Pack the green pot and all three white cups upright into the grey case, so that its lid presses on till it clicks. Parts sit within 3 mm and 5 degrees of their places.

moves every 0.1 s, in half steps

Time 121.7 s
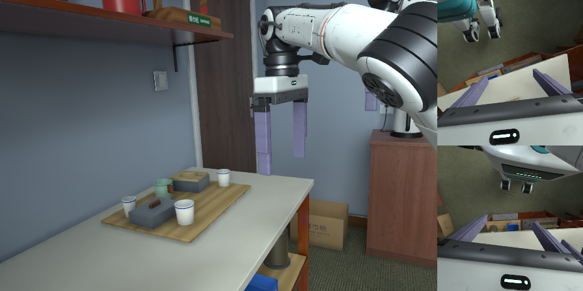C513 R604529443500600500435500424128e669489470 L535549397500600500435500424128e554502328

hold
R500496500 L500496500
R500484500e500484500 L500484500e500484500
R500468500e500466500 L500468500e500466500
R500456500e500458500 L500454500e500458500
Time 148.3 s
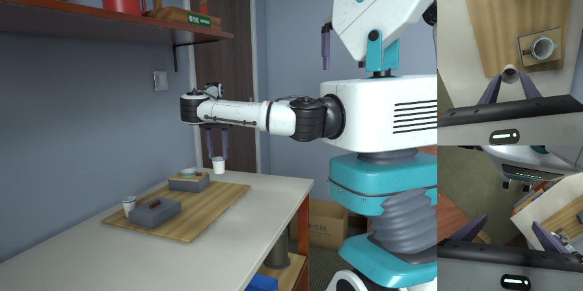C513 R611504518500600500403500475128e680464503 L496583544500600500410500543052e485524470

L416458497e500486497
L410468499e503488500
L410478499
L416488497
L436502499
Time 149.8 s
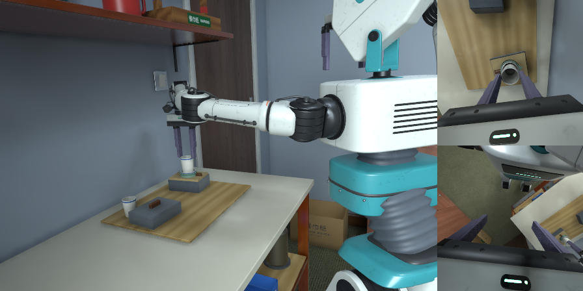C513 R611504518500600500403500475128e680464503 L466582543500600500410500543052e486524471

L500550500
L501546502
L501540502
L500532500e499502498
L500522500500500500513e499502496
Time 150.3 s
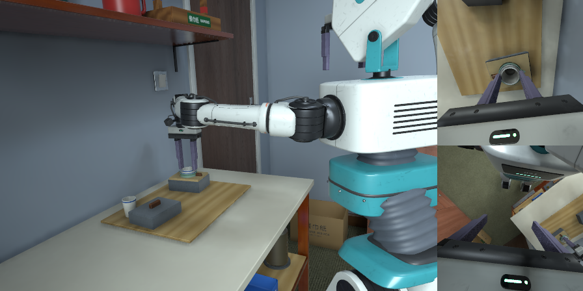C513 R611504518500600500403500475128e680464503 L466593543500600500410500543052e485528470

L500510500e500502500
Le500500500
hold
hold
hold
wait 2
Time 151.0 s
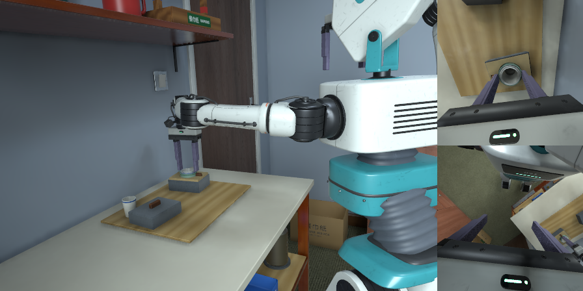C513 R611504518500600500403500475128e680464502 L467594543500600500410500543065e485529470

L499480498500500500497
L493462491
L473464465
L454480437500502500500
L443494423500504500500
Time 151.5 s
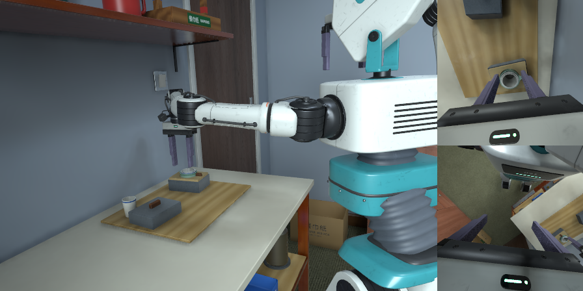C513 R611504518500600500403500475128e680464503 L461587535500600500410500544062e483527464

L439502418500504500500
L439504418500504500500
L439504418499504498500
L439504418499504498500
L439504418500504500500
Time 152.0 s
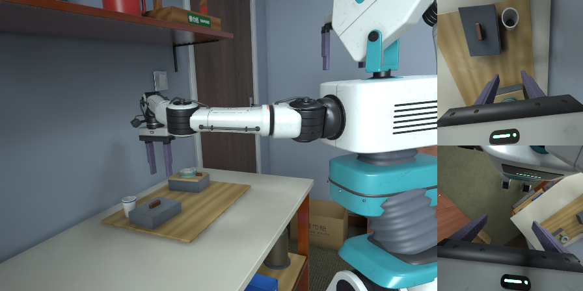C513 R611504518500600500403500475128e680464503 L444588512501600500412500547062e479529447

L439504418498504501500
L439506418498504501500
L441506422500504500500
L444504425500504500500
L455502439
